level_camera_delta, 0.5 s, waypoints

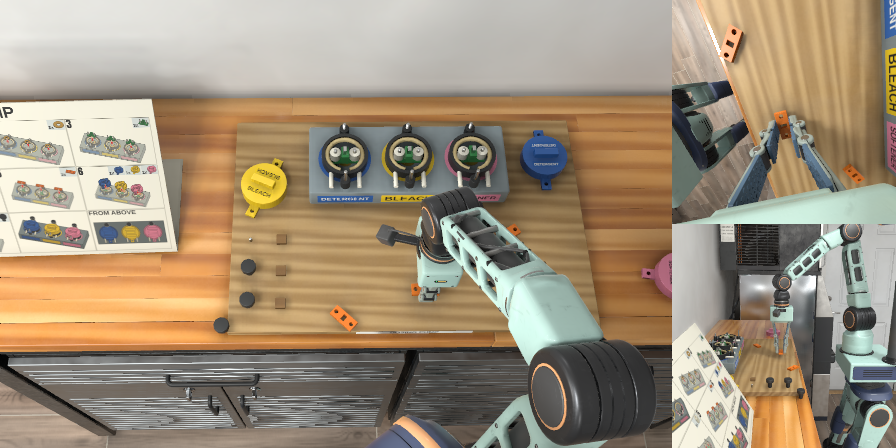R 163 1179 425, 0 100 0, 0 0 100, 19. Base. Camera 1239, 1 91 42, 100 -1 0

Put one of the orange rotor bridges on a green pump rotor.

R485418676500500500491
